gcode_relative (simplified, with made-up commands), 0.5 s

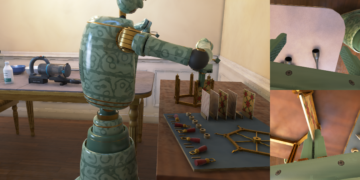R 502 -165 127, 0 0 -100, 17 -99 0, 1. L 341 392 241, 1 0 -100, -50 -87 0, 110. Base. Camera -174 -1359 435, 23 94 -25, 97 -24 1

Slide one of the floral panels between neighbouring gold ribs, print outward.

T1 G91 G1 X-0.1 Y-0.4 Z-6.7 A0.0 B0.0 C0.0 S0.4
